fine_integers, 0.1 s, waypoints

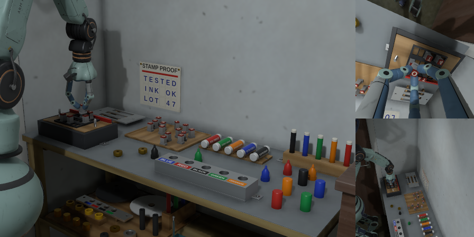R 323 190 123, 0 8 -100, -1 100 8, 13, tips 0 -14 146, 13 7 146, -14 7 146. Base. Camera -409 -1071 517, 65 70 -29, 74 -68 1
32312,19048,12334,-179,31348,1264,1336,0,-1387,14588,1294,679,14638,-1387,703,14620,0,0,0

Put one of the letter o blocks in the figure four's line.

29415,19986,11931,-2765,31378,1454,0,0,-433,14094,-117,-52,13820,46,-16,13877,-37,4,1
